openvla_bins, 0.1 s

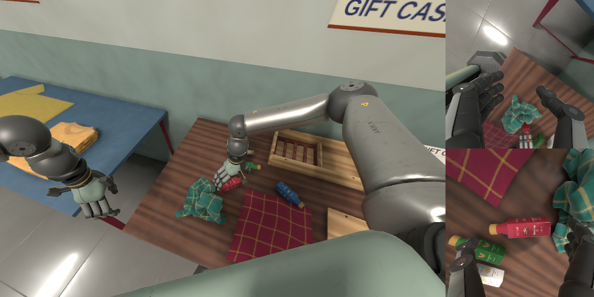R 50 136 740, -1 64 77, -91 31 -28, 126, tips 0 -81 141, 23 84 139, 0 86 138, -23 85 139. L -369 174 531, 0 65 76, -20 -75 63, 56, tips 0 38 145, 23 -36 146, 0 -36 146, -23 -36 146. Base. Head -12 50. Camera 1534, 0 -64 -77

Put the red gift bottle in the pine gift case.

128 128 128 128 128 128 255 128 128 128 128 128 128 128 128 128 128 128 128 128 128 128 128 128 128 112 128 128 128 128 128 128 128 128 128 128 128 128 128 128 128 128 128
